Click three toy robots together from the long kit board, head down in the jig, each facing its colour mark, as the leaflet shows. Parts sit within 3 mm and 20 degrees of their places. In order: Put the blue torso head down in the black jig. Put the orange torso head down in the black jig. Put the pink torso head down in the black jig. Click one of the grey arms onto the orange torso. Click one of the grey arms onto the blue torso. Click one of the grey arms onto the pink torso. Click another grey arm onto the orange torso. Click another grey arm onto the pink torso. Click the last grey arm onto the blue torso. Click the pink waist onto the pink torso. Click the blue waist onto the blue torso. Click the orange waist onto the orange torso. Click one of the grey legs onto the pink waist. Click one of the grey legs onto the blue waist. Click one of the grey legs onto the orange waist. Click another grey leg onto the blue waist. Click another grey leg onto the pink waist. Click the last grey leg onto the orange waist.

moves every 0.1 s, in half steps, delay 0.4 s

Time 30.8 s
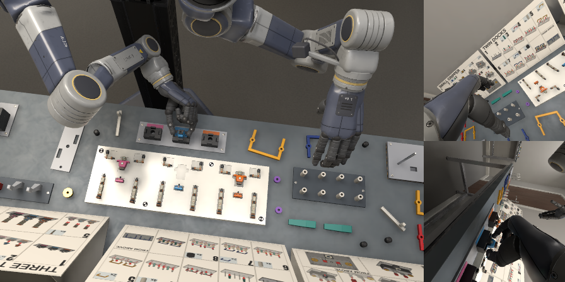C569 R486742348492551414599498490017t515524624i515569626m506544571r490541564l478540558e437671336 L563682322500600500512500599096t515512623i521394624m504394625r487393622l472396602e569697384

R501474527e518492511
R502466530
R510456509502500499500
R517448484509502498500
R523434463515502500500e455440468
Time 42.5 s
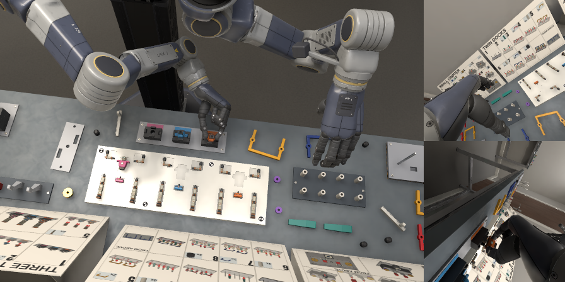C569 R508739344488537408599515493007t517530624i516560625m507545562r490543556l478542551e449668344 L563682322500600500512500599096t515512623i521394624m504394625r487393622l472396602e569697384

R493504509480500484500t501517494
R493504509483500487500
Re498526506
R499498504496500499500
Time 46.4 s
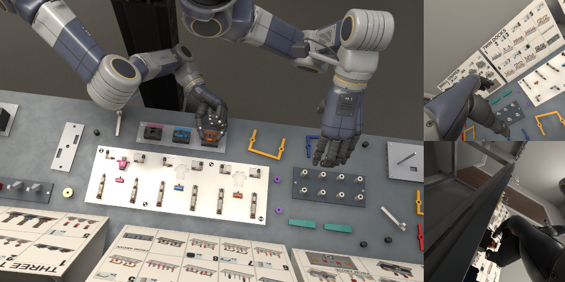C569 R507742345491520403600498490017t515524624i515570625m506542572r490541564l478540558e452679350 L563682322500600500512500599096t515512623i521394624m504394625r487393622l472396602e569697384

R500486523
R501480534
R502474536
R511464512504500499500
R521452479508500500500
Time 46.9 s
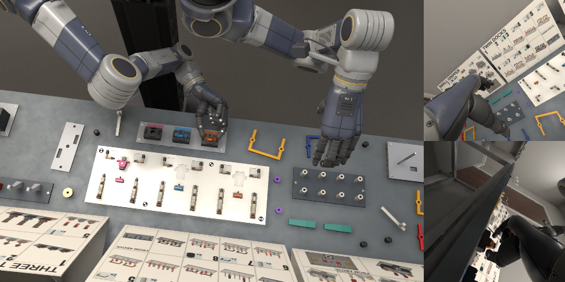C569 R507742347491520403600498490017t515524624i515570625m506543574r490541566l479540559e453679351 L563682322500600500512500599096t515512623i521394624m504394625r487393622l472396602e569697384

R530436452515502500500
R535424441518502501500e467434455
R537418438518500501500e464428459
R535416437521500500500e459434461 Le500500500
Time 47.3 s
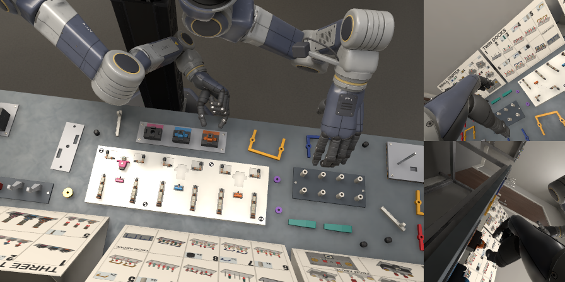C569 R508736352491522403600498490017t515524624i515570625m506543574r490541566l479540559e454677352 L563682322500600500512500599096t515512623i521394624m504394625r487393622l472396602e569697384

R532420440523502498500e457446467
R517448461515502498500
R504482487
hold
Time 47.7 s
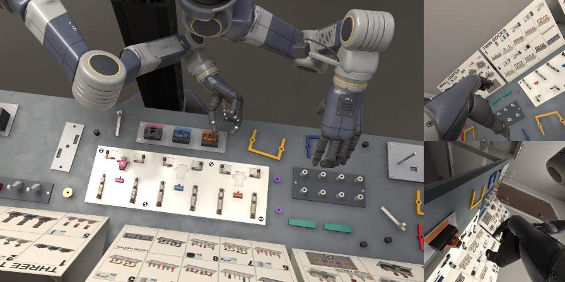C569 R516721340490533406599501489017t515524624i515570625m506543574r490541566l479540559e448663343 L563682321500600500512500599096t515512623i521394624m504394625r487393622l472396602e568697384

hold
R497498503500500500500
hold
R496502501501500498500
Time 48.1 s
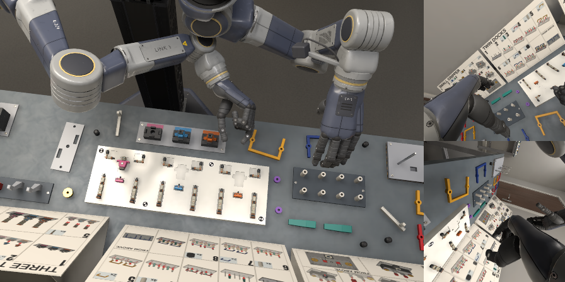C569 R520710331489544411599501488017t515524624i515570625m506543574r490541566l479540559e441656338 L563682322500600500512500599096t515512623i521394624m504394625r487393622l472396602e569697384

R482516489503496490500
R463534475505492483500
R444550463509488477500
R432558455510484472500e403526454
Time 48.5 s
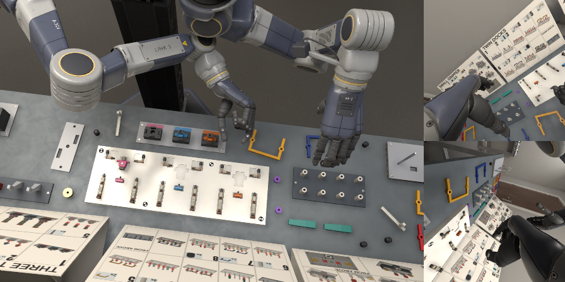C569 R520710331489544411599501488017t515524624i515570625m506543574r490541566l479540559e441656338 L563682322500600500512500599096t515512623i521394624m504394625r487393622l472396602e569697384

R428556452513482470500
R428550454515478475500
R428540461520476481500
R431530466523476484500e369506494
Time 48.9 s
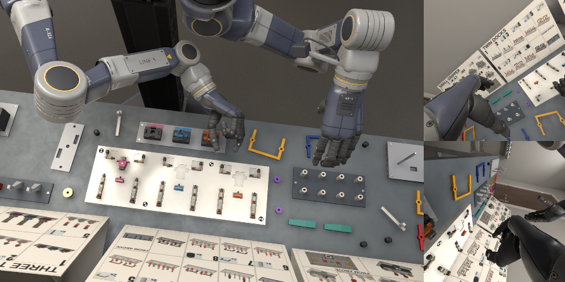C569 R514717326499548412599490493017t515524624i515570625m506543574r490541566l479540559e430660331 L563682322500600500512500599096t515512623i521394624m504394625r487393622l472396602e569697384

R435514471527478491500e382484504
R441500481530480498500e399470511
R450484492533486501500e421458515
R458476501534490504500e439450516
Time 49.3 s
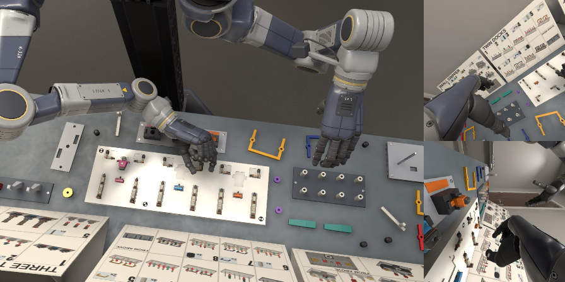C569 R499729316522557421596471506017t515524624i515570625m506543574r490541566l479540559e403665324 L563682322500600500512500599096t515512623i521394624m504394625r487393622l472396602e569697384

R465478505536492506500
R467484505536494506500
R466494503536496504500
R465502500537498502500
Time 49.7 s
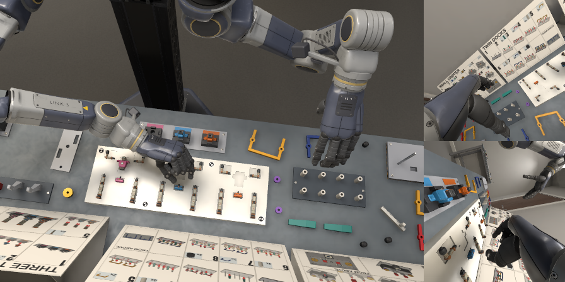C569 R487730312535571439593466512017t515524624i515570625m506543574r490541566l479540559e380659327 L563682322500600500512500599096t515512623i521394624m504394625r487393622l472396602e569697384

R463510500537498500500
R461514497537496500500
R461512497537496502500
R465508500537496502500
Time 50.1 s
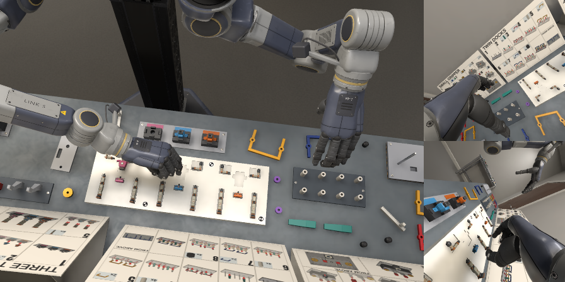C569 R479728313534586462594466507017t515524624i515570625m506543574r490541566l479540559e371651330 L563682322500600500512500599096t515512623i521394624m504394625r487393622l472396602e569697384

R466504503536496504500
R467498505536496504500
R468494510536496506500
R468492512535498508500
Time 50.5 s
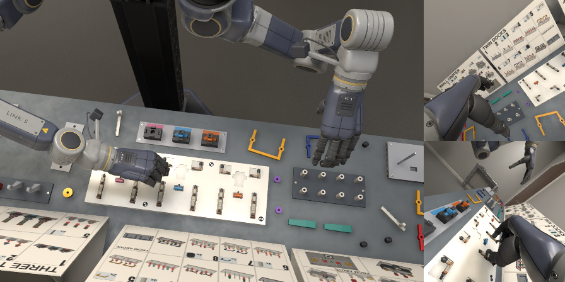C569 R471731314534594489594466500017t515524624i515570625m506543574r490541566l479540559e364654333 L563682322500600500512500599096t515512623i521394624m504394625r487393622l472396602e569697384

R469492514535498510500
R468494516534496512500
R466500515534496514500
R467506513534498514500
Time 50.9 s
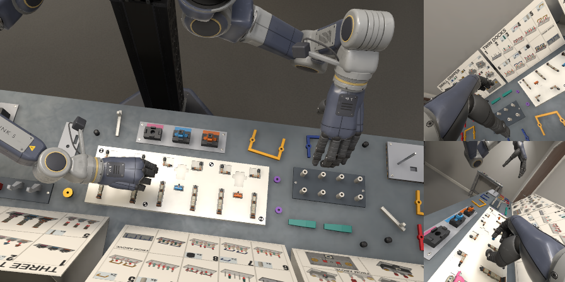C569 R464731316531594516595470494017t515524624i515570625m506543574r490541566l479540559e363652334 L563682322500600500512500599096t515512623i521394624m504394625r487393622l472396602e569697384

R465514513533498516500
R464522510532498518500e518520488
R471522508527498514500e511530491
R476520505520498512500e506532493
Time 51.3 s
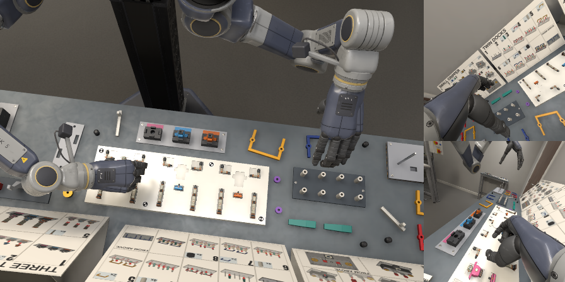C569 R457730319522588541597481489017t515524624i515570625m506543574r490541566l479540559e365649333 L563682322500600500512500599096t515512623i521394624m504394625r487393622l472396602e569697384

R482516503512498508500
R489510503507498504500
R493504504503500503500
R497502503
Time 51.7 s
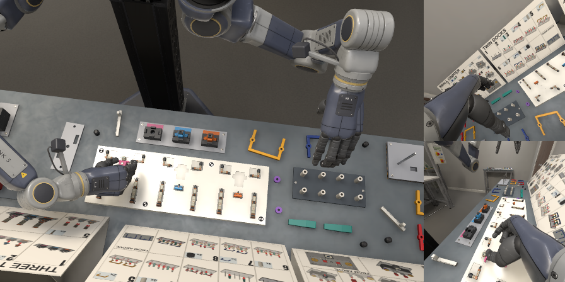C569 R449733322512578561599495487017t515524624i515570625m506543574r490541566l479540559e368652331 L563682322500600500512500599096t515512623i521394624m504394625r487393622l472396602e569697384

hold
R498500501
hold
hold
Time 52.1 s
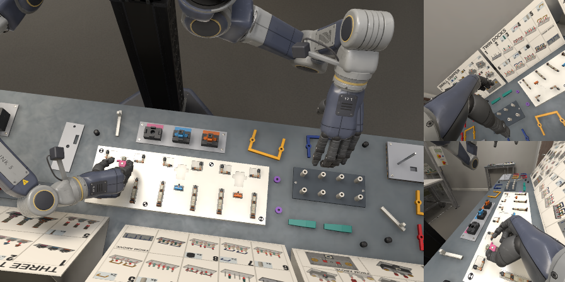C569 R447736323508574567599500488017t515524624i515570625m506543574r490541566l479540559e369655330 L563682322500600500512500599096t515512623i521394624m504394625r487393622l472396602e569697384

hold
R500504500500498500500
R500510500e501522498
R499522502e496532501
R498530501e501532498
R499526502e504524499
R499518502
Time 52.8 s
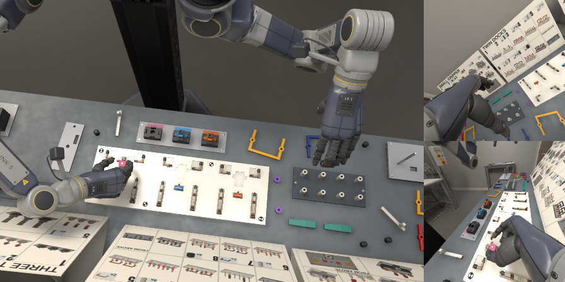C569 R447736322508574567599500488017t515524624i515570625m506543574r490541566l479540559e369656330 L563682322500600500512500599096t515512623i521394624m504394625r487393622l472396602e569697384

R499510502
R499506504
hold
hold
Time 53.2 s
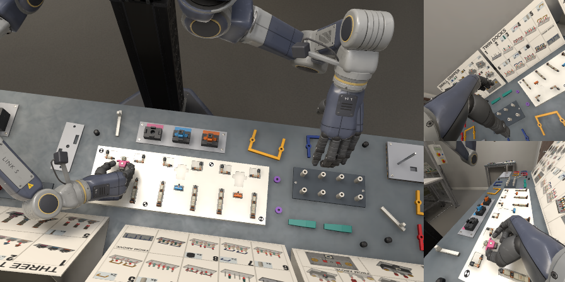C569 R447742322508574567599500488017t515524624i515570625m506543574r490541566l479540559e369662330 L563682322500600500512500599096t515512623i521394624m504394625r487393622l472396602e569697384

Rt500499500i500497500
Ri500496500
hold
Ri500496500
Ri500496500
Ri500496500
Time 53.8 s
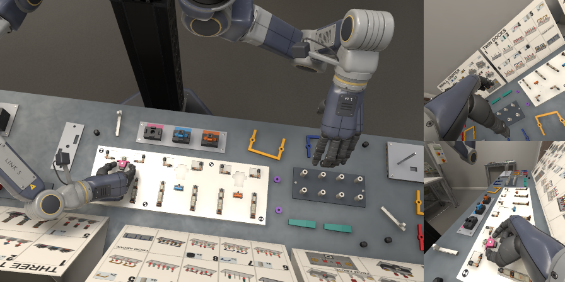C569 R447744322508574567599500488017t515524624i515570625m506543574r490541566l479540559e370663330 L563682322500600500512500599096t515512623i521394624m504394625r487393622l472396602e568697385

Ri500495500
R498498501i500495500
R498494501i500495500
R498486501i500495500
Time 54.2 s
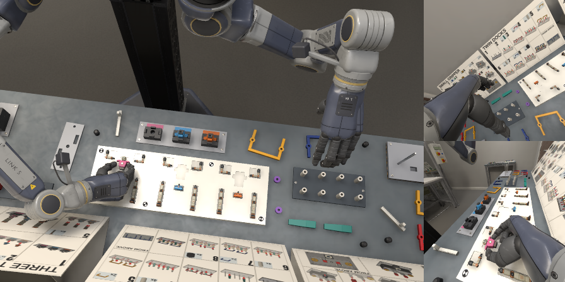C569 R447744322508574567599500488015t516524624i516565625m506543574r490541566l479540559e370663330 L563682322500600500512500599096t515512623i521394624m504394625r487393622l472396602e568697385

R499480504i501495500
R499476504i501495500
R499476502t500501500
R499478502t500508499i501494498m500500499r500500499
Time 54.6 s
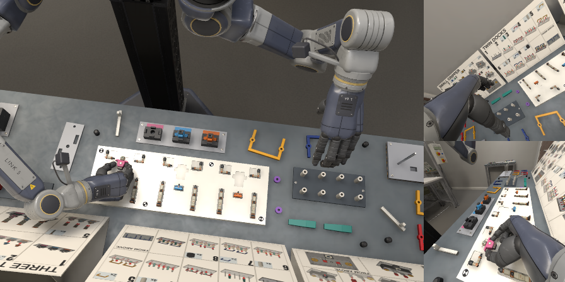C569 R447743322508574567599500488013t516523624i516559625m506543574r490541566l479540559e370663330 L563682322500600500512500599096t515512623i521394624m504394625r487393622l472396602e568697385

R498484501t501516497i502488495m500500497r500500497l500500497
R498490501t501520495i502485493
R498494501m500500497r500500497
Rt502518495i503483493m500500497r500500497l501500498
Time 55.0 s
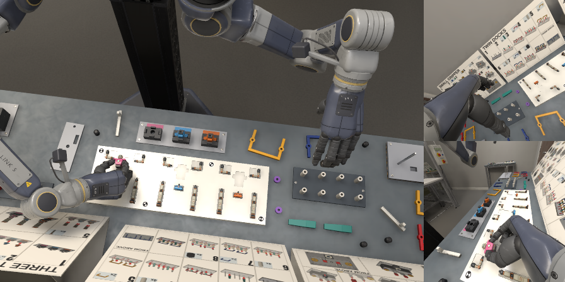C569 R447739322508574567599500488012t515522624i516555626m506543574r490541566l479540559e369659330 L563682322500600500512500599096t515512623i521394624m504394625r487393622l472396602e568697385

Ri503482493m500500497l501501498
Rt502517496m500500497r500500497l501501498
Rm500500497r500500497l500500498
hold
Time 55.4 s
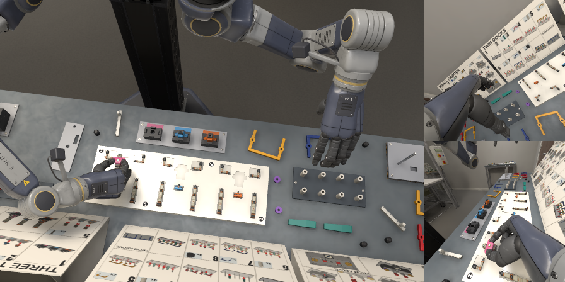C569 R447736322508574567599500488009t515525624i516555625m506544571r490540563l479540557e368658331 L563682322500600500512500599096t515512623i521394624m504394625r487393622l472396602e568697385

Rm500500497r500501497l500500498
R499500504
R499508504t502518495m500500497l500501498
R499518504
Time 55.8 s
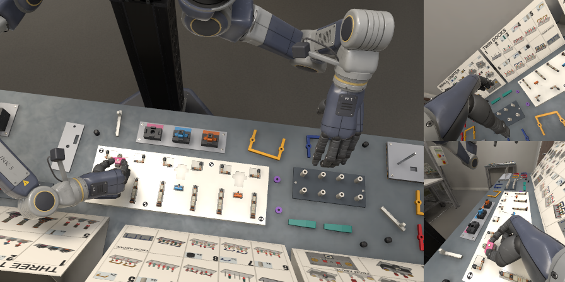C569 R447736322508574567599500488009t515525624i516555626m506544568r490540560l479540554e368658331 L563682322500600500512500599096t515512623i521394624m504394625r487393622l472396602e568697385

R498524501m500501498r499501499l500501499
R498524501
R499518504
R499512502
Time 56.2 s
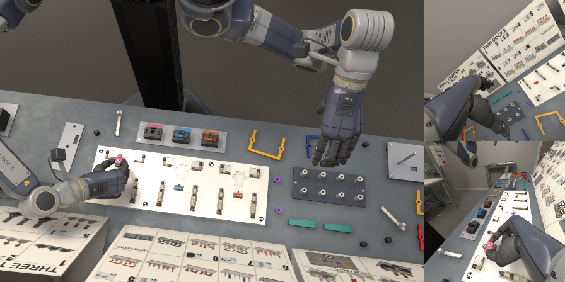C569 R447738322508574567599500488009t515525624i516555626m506544564r490541557l479541552e368658331 L563682322500600500512500599096t515512623i521394624m504394625r487393622l472396602e568697385

R498510501
hold
R496508505
Rt497516496r500501499
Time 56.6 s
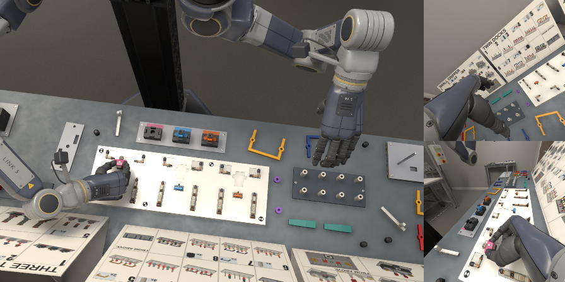C569 R447742322508574567599500488009t517525624i516555626m506545563r490542556l478542551e369662330 L563682322500600500512500599096t515512623i521394624m504394625r487393622l472396602e568697385

hold
hold
Rt498508499i502491497
Rt501500500i499500500r500499500
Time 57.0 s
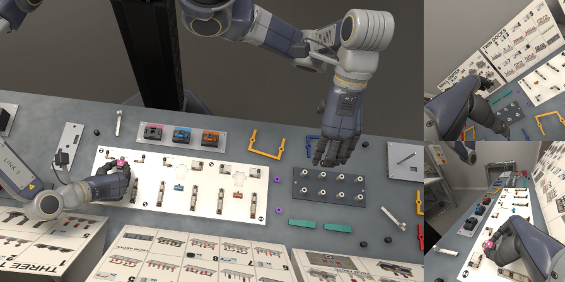C569 R447742322508574567599500488009t519526624i516555626m506545563r490542556l478542551e370663330 L563682322500600500512500599096t515512623i521394624m504394625r487393622l472396602e568697385

Rt500499500i499502500
Rt500497500i499502500
Rt500497500i500503500
Rt499493500i499511499m500500502r500499502l500499501
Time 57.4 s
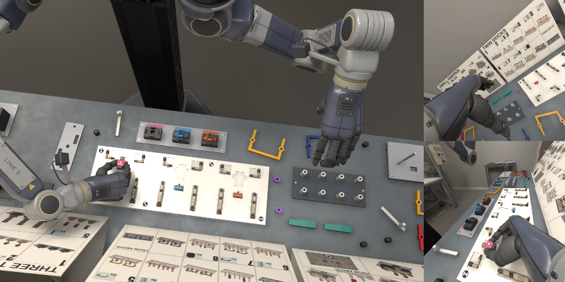C569 R447742322508574567599500488010t519526624i517556626m506545563r490543556l478542551e370663330 L563682322500600500512500599096t515512623i521394624m504394625r487393622l472396602e568697385

Rt497495500i499512499m500500504r500499504l501497503
Rt497499500i499509499m500499504r500499507l501498505
Rt497503500m500499507
Rt498506500m500500504r500499504l500500502
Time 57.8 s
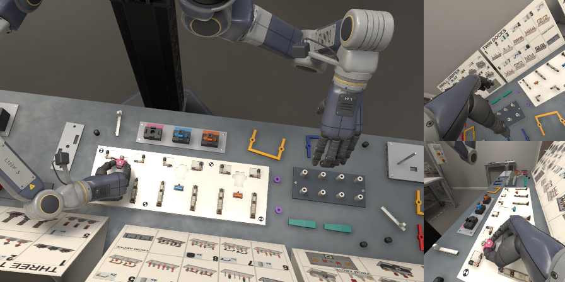C569 R447743322508574567599500488014t519523624i516559626m506545563r490542556l478542551e369663330 L563682322500600500512500599096t515512623i521394624m504394625r487393622l472396602e568697385

Rm500501504r500500502l500500502
Rm500500502r500500502
R499498502t500501500m500500502r500500502
R499496502m500500502r500500502l500500502
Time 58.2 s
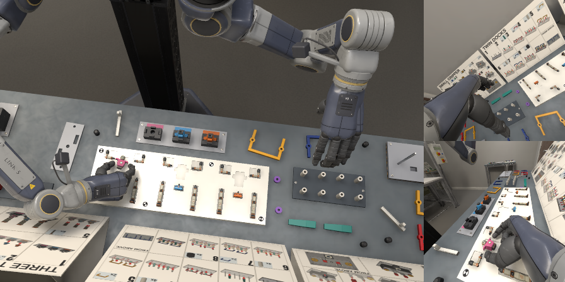C569 R447743322508574567599500488021t516521624i515570625m506544569r490540563l479539556e369663330 L563682322500600500512500599096t515512623i521394624m504394625r487393622l472396602e568697385

R499488502m500500502
R499478504
R497474503m500500502l501500501
R498474501
